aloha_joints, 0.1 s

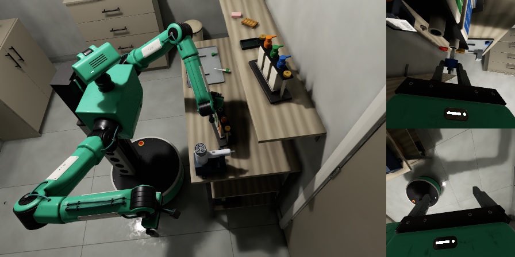R joints 18 116 -7 105 117 -95 10, 403 -565 330, 0 0 -100, 0 -100 0, 110. L joints 127 -2 -137 96 -76 101 154, 570 140 218, 15 85 -50, -99 17 0, 32. Torso joints 528. Base. Camera 650 -773 1250, -15 55 -82, 99 11 -10
[2.217, -0.043, -2.384, 1.676, -1.323, 1.765, 2.683, 0.29, 0.319, 2.026, -0.128, 1.830, 2.045, -1.658, 0.178, 1.00, 0.528, 0.000, 0.000, 0.000]

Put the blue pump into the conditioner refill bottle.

[2.211, -0.046, -2.387, 1.675, -1.325, 1.762, 2.688, 0.24, 0.318, 2.026, -0.127, 1.829, 2.045, -1.658, 0.178, 1.00, 0.528, 0.000, 0.000, 0.000]
